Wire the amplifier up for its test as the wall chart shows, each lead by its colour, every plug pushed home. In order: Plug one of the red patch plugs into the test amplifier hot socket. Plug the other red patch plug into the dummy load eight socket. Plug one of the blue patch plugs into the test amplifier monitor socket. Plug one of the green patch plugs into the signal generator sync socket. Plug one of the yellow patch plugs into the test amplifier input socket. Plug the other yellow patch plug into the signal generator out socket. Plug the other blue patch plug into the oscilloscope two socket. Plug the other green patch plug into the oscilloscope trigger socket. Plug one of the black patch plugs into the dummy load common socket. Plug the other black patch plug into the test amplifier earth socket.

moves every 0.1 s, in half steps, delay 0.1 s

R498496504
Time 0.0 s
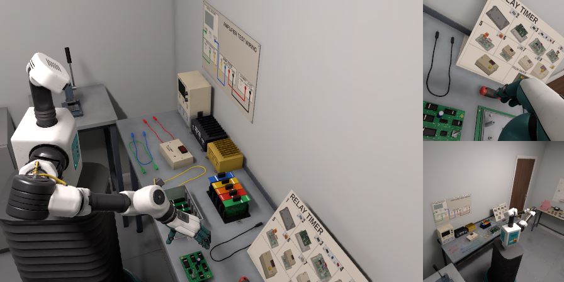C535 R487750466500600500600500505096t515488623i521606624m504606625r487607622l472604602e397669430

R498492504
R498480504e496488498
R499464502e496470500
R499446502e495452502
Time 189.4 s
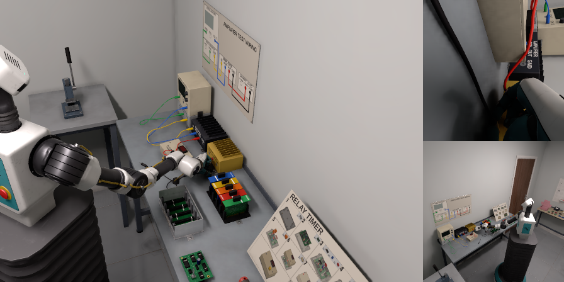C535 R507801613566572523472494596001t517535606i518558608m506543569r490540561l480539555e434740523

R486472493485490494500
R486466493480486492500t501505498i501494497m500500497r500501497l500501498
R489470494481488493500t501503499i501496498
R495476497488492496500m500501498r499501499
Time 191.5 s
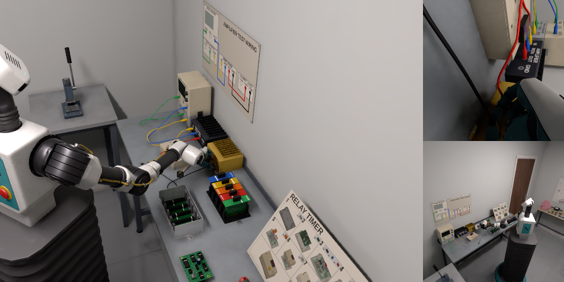C535 R509794613567571521462509592002t518534606i519557608m506544565r490542558l478541553e436738524

R504496502t501507497i501493497
R504496502t501508496i501492496m500500499r500500499l500500499
R504496502t501510495i502490495m500501498r499501498l500501499
R505496503t500512495i502489494
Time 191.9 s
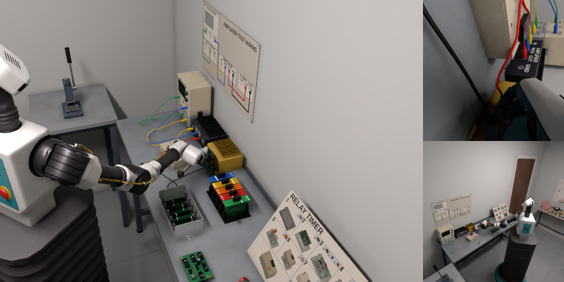C535 R509794613567571521462509592001t518534606i518557608m506544566r490542558l478541553e436737524

R508496502t501513494i503487493m500500498l500501499
R508496502t501515492i503486491m500500499
R508494502t501516491i503485491r500500499
R508494502i503486491
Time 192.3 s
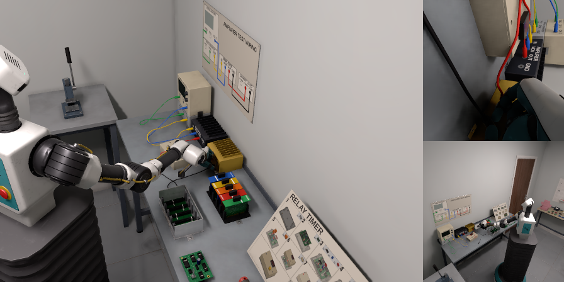C535 R510794614567571521462509592001t519535606i519556607m506545563r489543556l478542551e437736525

R510494503
Rt501513493i502489493
hold
R495496497t499500503i499500503m500499511r500497510l501497509
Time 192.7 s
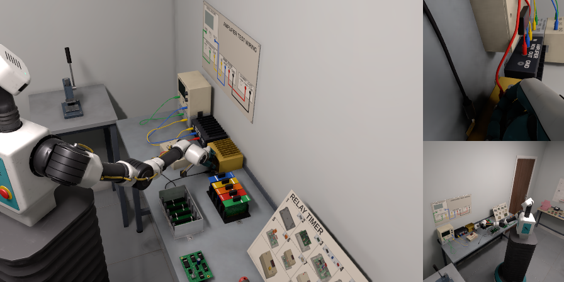C535 R512794614567571521463509592000t519540604i520551605m506545563r490543556l478542551e439734527

Rt499502502
Rt499503502l501498507
Rt500505497i501495497m500500502r500501501l500500501
Rt501510493i502490493m500500498r500500498l500500498
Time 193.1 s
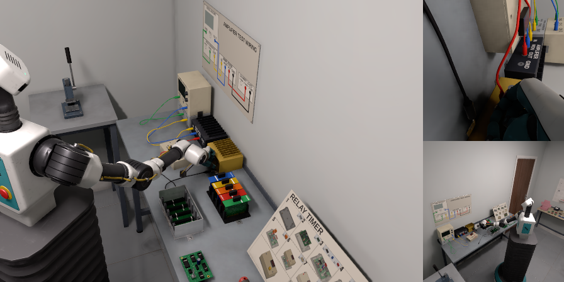C535 R512794614567571521462509592000t517541607i519552608m507544573r490540566l479539560e438734526

R495494497t501507495i501493495r500500498
R489490494t501497499i500503499m499500500r501500500l501500500
R481478493t500488501i498513500m500500502r500500502
R473464491t500486501i498515501r500500502l500500502
R472448485502504501500m500500502l500500501
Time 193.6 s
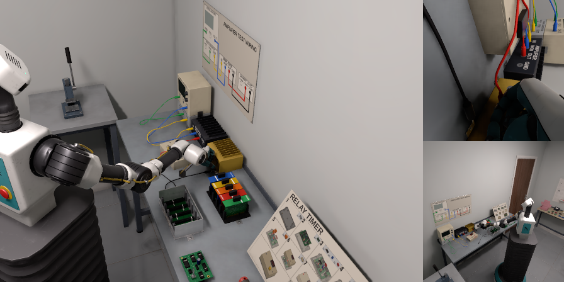C535 R510793614567571521462509592000t518538606i519555607m506543573r490540565l479539558e437737525

R477438479501508503500t500495500
R496436473505516507500
R515442467508526511500
R531450462511536514500
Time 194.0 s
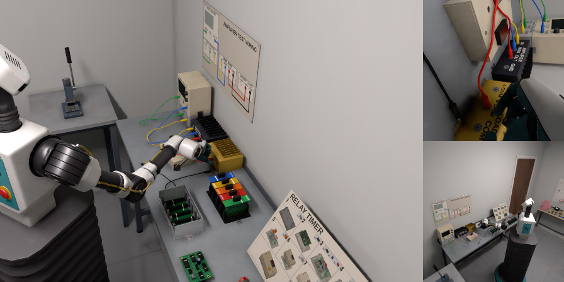C535 R507782610567572518467507594013t517527607i517567608m506543574r490540566l479539560e433743519

R537452463513544518500
R539452464515546519500
R537452463514546516500
R538448457514546516500
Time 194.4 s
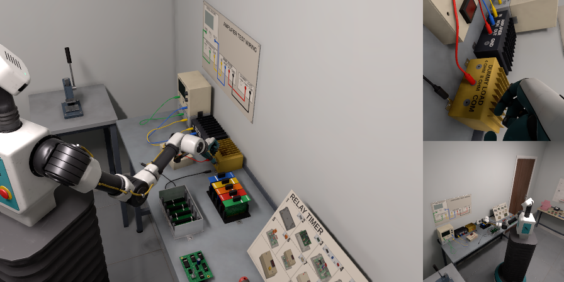C535 R514774603562578507493496600013t518527606i517567608m506543574r490540566l479539560e436744516

R545446444514548516500
R547448439515548515500
R545458440516548513500
R539462442518548514500
